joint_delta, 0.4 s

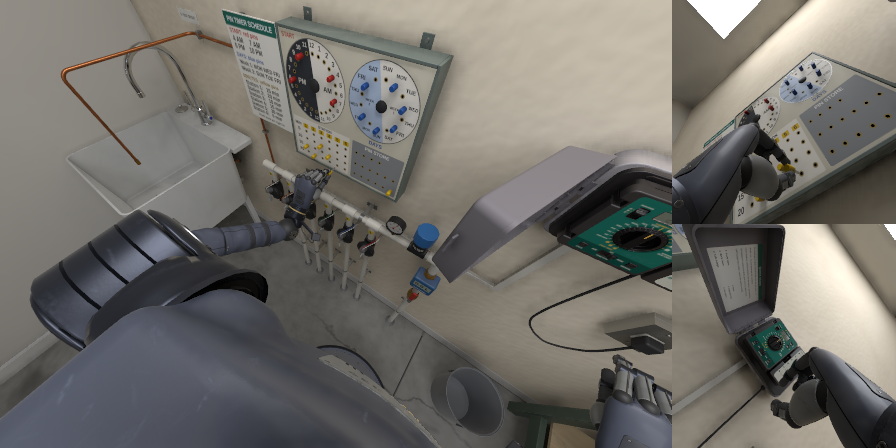R joints -49 29 11 133 43 24 -37, 385 -310 1084, 94 -13 -32, 35 32 88, 11, tips 15 28 125, 16 64 125, 6 44 75, -10 40 66, -21 39 60. L joints 2 47 -35 77 59 71 -12, 538 388 1009, 100 -2 0, 0 0 -100, 1, tips 15 -35 124, 16 -57 126, 7 -45 63, -10 -42 56, -22 -42 51. Torso joints 816. Base. Head 36 55. Camera 109 43 1517, 46 34 -82, 59 -81 0

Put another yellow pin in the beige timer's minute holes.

R501500500500500499500499t501500500i500500500m500500500r500500501l500501500 L511493499489498494502499t501489497i502511496m500500500r500500500l500500500 B500500500
